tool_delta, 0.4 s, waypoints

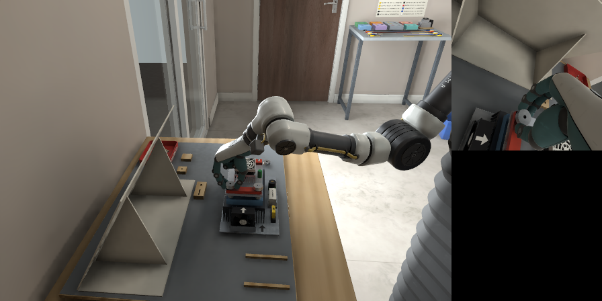R 0 514 681, 0 100 -1, -95 1 30, 16, tips 14 31 124, 23 62 125, 6 62 125, -10 40 60, -20 39 54. Base. Camera 1466, -1 52 85, 100 2 0

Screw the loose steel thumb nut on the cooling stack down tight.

R501500500499499597485t502514496i499495499m500494498r500501497l500501498 B500500500
